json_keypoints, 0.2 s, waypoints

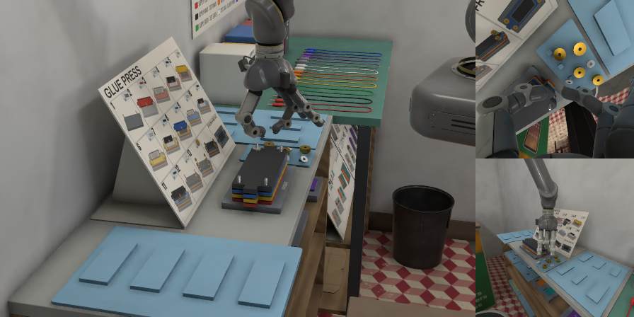R 519 -2 78, 0 0 -100, -41 -91 0, 21, tips 0 -24 158, 30 124 157, 0 21 160, -30 122 159. Base. Camera -162 1225 616, 49 -78 -39, -85 -52 -1
{"arm": {"points": [519.2, -2.4, 197.5, 527.5, 16.3, 77.5, 510.6, -21.1, 77.6], "thumb": [0.0, -23.5, 158.1], "index": [30.3, 124.3, 157.0], "middle": [0.0, 20.9, 160.2], "ring": [-30.3, 122.0, 159.4]}, "base": [0.0, 0.0, 0.000]}

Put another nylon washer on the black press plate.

{"arm": {"points": [518.7, -20.4, 191.4, 533.6, -6.7, 71.4, 503.3, -34.1, 71.5], "thumb": [0.0, -23.3, 158.1], "index": [30.3, 124.1, 157.5], "middle": [0.0, 20.7, 160.3], "ring": [-30.3, 125.3, 156.2]}, "base": [-0.1, 0.0, 0.000]}
